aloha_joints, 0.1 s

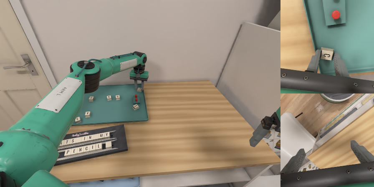R joints 107 52 -89 123 -73 97 -108, 454 -212 231, 0 0 -100, 0 100 0, 110. L joints 89 25 -105 36 102 -80 21, 807 357 28, 0 0 -100, -20 98 -1, 32. Torso joints 593. Base. Head 25 38. Camera 134 36 557, 72 33 -61, 42 -91 0
[1.548, 0.441, -1.828, 0.633, 1.779, -1.389, 0.373, 0.29, 1.875, 0.915, -1.546, 2.151, -1.270, 1.689, -1.885, 1.00, 0.593, 0.000, 0.000, 0.000, 0.435, 0.655]

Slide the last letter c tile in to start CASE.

[1.546, 0.439, -1.829, 0.630, 1.778, -1.389, 0.373, 0.00, 1.875, 0.914, -1.546, 2.150, -1.270, 1.689, -1.885, 1.00, 0.593, 0.000, 0.000, 0.000, 0.433, 0.655]
